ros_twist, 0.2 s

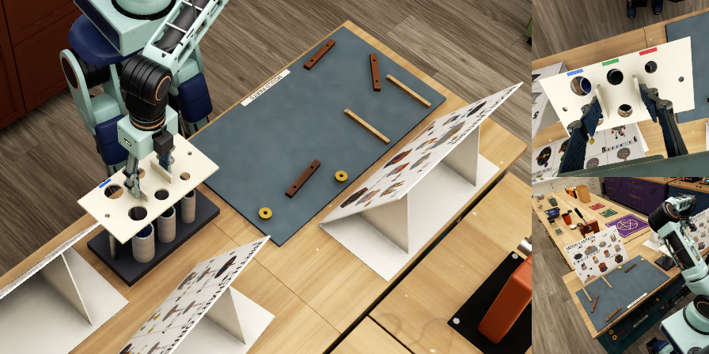R 473 -282 178, 0 0 -100, -14 99 0, 67. Base. Camera 1296 -801 1539, -41 42 -81, 62 78 9

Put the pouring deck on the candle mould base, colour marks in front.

twist: {linear: {x: 0.042, y: 0.009, z: -0.054}, angular: {x: -0.01, y: -0.01, z: 0.00}}
gripper: {position: 0.058}
cmd_vel: {linear: {x: 0.000, y: 0.000}, angular: {z: 0.00}}
